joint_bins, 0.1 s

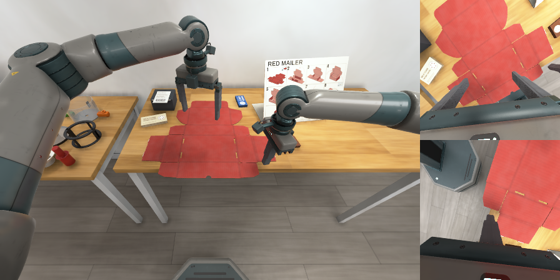R joints 91 47 -95 124 88 -86 -24, 498 -214 49, 0 0 -100, 98 19 0, 0. L joints 98 19 -87 88 97 -94 45, 641 35 173, 2 -3 -100, -41 -91 2, 128. Torso joints 618. Base. Head 0 46. Camera 137 -2 544, 69 0 -72, 0 -100 0

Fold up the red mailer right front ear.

128 128 128 128 128 128 128 0 125 133 129 135 125 132 116 255 128 128 128 128 128 128
